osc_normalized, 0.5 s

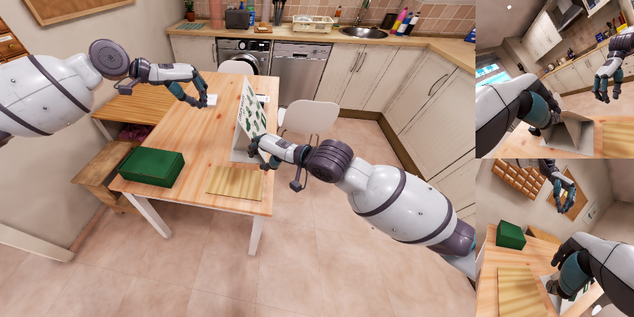R 627 -39 952, 31 32 -90, 64 63 44, 36, tips 22 30 153, 30 86 154, 6 86 154. L 730 170 1109, 20 -39 -90, -42 80 -44, 0, tips 21 -52 153, 30 -67 155, 6 -63 154. Base. Head 4 48. Camera 203 6 1424, 67 5 -74, 7 -100 0

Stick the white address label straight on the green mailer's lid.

[0.000, 0.000, 0.000, 0.000, 0.000, 0.000, 0.41, 0.000, 0.000, 0.000, 0.000, 0.000, 0.000, 0.000, 0.000, 0.000, 0.000, 0.000, 0.000, 0.000, 0.000, 0.000, 1.00, 0.000, 0.000, 0.000, 0.000, 0.000, 0.000, 0.000, 0.000, 0.000, 0.102, -0.502, 0.019, 0.000, 0.000]
